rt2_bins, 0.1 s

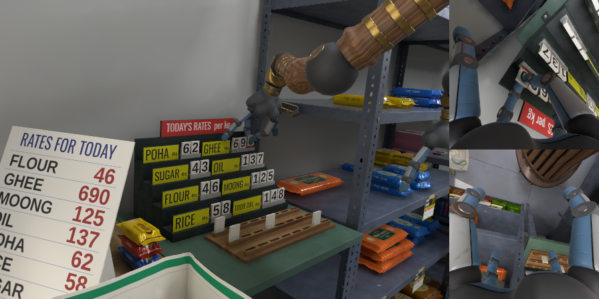R 399 79 181, 0 0 -100, 0 100 0, 195, tips 0 -110 179, 109 0 179, 0 109 179, -109 0 179. L 830 500 229, 37 21 -91, -79 -45 -42, 3, tips 0 11 179, 130 0 170, 0 -11 180, -126 0 171. Base. Camera -397 847 436, 96 -20 -20, -19 -98 7

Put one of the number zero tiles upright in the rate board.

0 128 128 128 128 128 128 0 128 128 128 128 128 128 128 128 128 128 128 128 129 128 128 130 124 128 255 128 128 128 128 128 128 128 128 128 128 128 128 128 128 128
